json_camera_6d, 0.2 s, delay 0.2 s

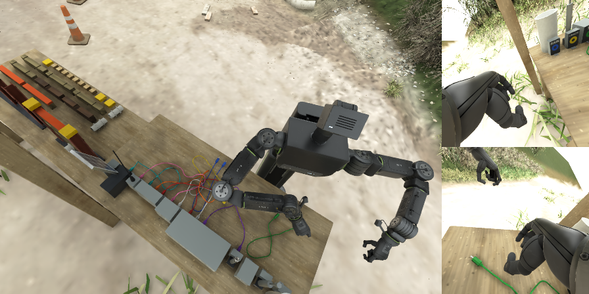R 389 384 1005, 25 39 89, 44 77 -46, 15, tips 14 20 91, 14 59 91, 5 36 63, -8 34 55, -18 33 50. L 652 477 966, -33 42 84, 32 -79 52, 15, tips 14 -20 90, 14 -59 91, 5 -36 62, -8 -34 55, -18 -33 50. Base. Camera 1182, 9 -52 -85
{"right": {"position": [0.389, 0.384, 1.005], "rotation": [0.865, -0.501, -0.023, 0.436, 0.773, -0.460], "gripper": 0.015, "thumb": [0.014, 0.020, 0.091], "index": [0.014, 0.059, 0.091], "middle": [0.005, 0.036, 0.063], "ring": [-0.008, 0.034, 0.055], "little": [-0.018, 0.033, 0.050]}, "left": {"position": [0.652, 0.477, 0.966], "rotation": [-0.885, -0.447, -0.128, 0.324, -0.790, 0.520], "gripper": 0.015, "thumb": [0.014, -0.020, 0.090], "index": [0.014, -0.059, 0.091], "middle": [0.005, -0.036, 0.062], "ring": [-0.008, -0.034, 0.055], "little": [-0.018, -0.033, 0.050]}, "base": [0.000, 0.000, 0.000]}

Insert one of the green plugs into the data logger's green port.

{"right": {"position": [0.381, 0.385, 1.005], "rotation": [0.873, -0.488, -0.010, 0.436, 0.787, -0.437], "gripper": 0.015, "thumb": [0.014, 0.020, 0.091], "index": [0.014, 0.059, 0.092], "middle": [0.005, 0.036, 0.063], "ring": [-0.009, 0.034, 0.055], "little": [-0.018, 0.033, 0.050]}, "left": {"position": [0.653, 0.477, 0.966], "rotation": [-0.886, -0.446, -0.127, 0.324, -0.791, 0.520], "gripper": 0.016, "thumb": [0.014, -0.019, 0.090], "index": [0.014, -0.059, 0.091], "middle": [0.005, -0.036, 0.062], "ring": [-0.008, -0.034, 0.054], "little": [-0.018, -0.033, 0.050]}, "base": [0.000, 0.000, 0.000]}
